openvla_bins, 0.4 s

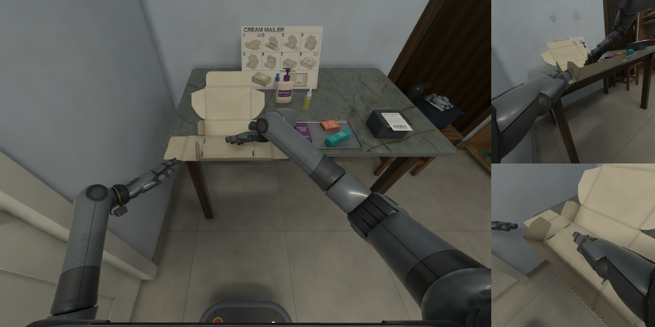R -25 -21 738, -39 85 36, -43 -51 74, 28, tips 58 103 74, 33 143 97, 6 153 101, -22 144 97. L -267 91 693, 56 40 73, -25 92 -31, 28, tips 57 -103 74, 33 -142 96, 6 -153 101, -21 -141 101. Base. Head 0 50. Camera 1334, 0 -65 -76

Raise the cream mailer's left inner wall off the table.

128 128 128 128 128 128 74 128 128 128 128 128 128 128 128 128 128 128 128 108 155 156 177 63 142 75 128 128 128 128 128 128 128 128 128 128 128 128 128 128 128 128 128
